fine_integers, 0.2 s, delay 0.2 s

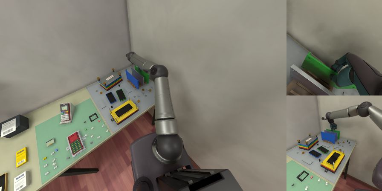R 780 -75 970, -1 0 -100, 45 -89 -1, 0, tips 15 39 124, 24 54 126, 6 54 124, -10 40 63, -21 39 57. Base. Camera 16 132 1599, 58 -17 -80, -28 -96 0
78006,-7543,97018,-30516,-7310,128,0,1499,3878,12377,2378,5358,12568,571,5360,12433,-974,4008,6294,-2086,3918,5655,0,0,0

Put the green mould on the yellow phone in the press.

77688,-7692,102793,-30560,-7320,40,0,1708,5634,11796,2188,4322,12200,531,4557,12130,-969,4011,5825,-2084,3979,5323,-19,-11,0
